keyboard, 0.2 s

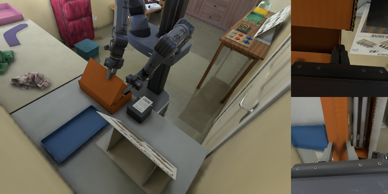R -119 678 710, -21 94 -26, 60 34 73, 31. L -35 734 655, -64 12 -76, 76 -1 -64, 2. Base. Camera 868, 10 76 64, 99 -13 0

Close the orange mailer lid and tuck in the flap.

R> x1 L> z18
